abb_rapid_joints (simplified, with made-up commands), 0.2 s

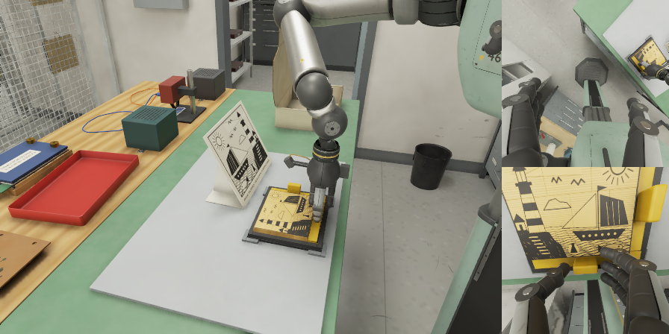R joints 76 61 -115 132 -65 -30 -75, 301 -264 59, 1 0 -100, -63 -78 0, 47, tips 0 -33 145, 23 31 147, 0 31 147, -23 31 146. L joints 155 36 -100 130 -75 58 -82, 312 126 523, 0 0 -100, 0 -100 0, 126, tips 0 76 145, 23 -74 147, 0 -74 147, -23 -74 147. Torso joints 904. Base. Camera 728 335 611, -32 -79 -52, -92 38 -1
T_ROB_R: MoveAbsJ [76.3,60.6,-115.1,131.9,-64.9,-29.6,-74.6], v10, fine, tool0;
T_ROB_R: g_MoveTo 46.9;
T_ROB_R: Set_thumb [0.0,-33.2,145.0];
T_ROB_R: Set_index [23.0,30.6,146.5];
T_ROB_R: Set_middle [0.0,31.4,146.6];
T_ROB_R: Set_ring [-23.0,31.1,146.2];
T_ROB_L: MoveAbsJ [155.0,36.0,-100.1,130.3,-75.4,58.2,-82.5], v10, fine, tool0;
T_ROB_L: g_MoveTo 126.1;
T_ROB_L: Set_thumb [0.0,75.7,144.9];
T_ROB_L: Set_index [23.0,-74.0,146.6];
T_ROB_L: Set_middle [0.0,-74.0,146.6];
T_ROB_L: Set_ring [-23.0,-74.0,146.5];
Set_torso [903.7];
Set_base [0.0,0.0,0.0];

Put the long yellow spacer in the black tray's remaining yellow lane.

T_ROB_R: MoveAbsJ [77.6,61.2,-114.5,133.7,-66.7,-28.7,-73.0], v60, fine, tool0;
T_ROB_R: g_MoveTo 47.0;
T_ROB_R: Set_thumb [0.0,-33.4,144.7];
T_ROB_R: Set_index [23.0,30.8,146.4];
T_ROB_R: Set_middle [0.0,31.3,146.7];
T_ROB_R: Set_ring [-23.0,31.2,146.2];
Set_base [0.1,0.0,0.0];
